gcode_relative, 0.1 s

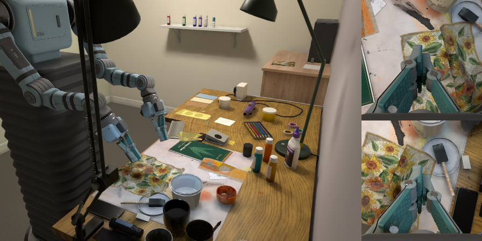R 546 -112 150, 52 14 -84, 26 -97 0, 0. L 562 62 151, 48 -26 -84, -34 -94 9, 0. Camera 1060 -776 670, -41 81 -42, 89 45 1

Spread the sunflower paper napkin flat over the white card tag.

T1 G91 G1 X0.0 Y0.0 Z-2.2
T2 G91 G1 X0.1 Y0.0 Z-2.0
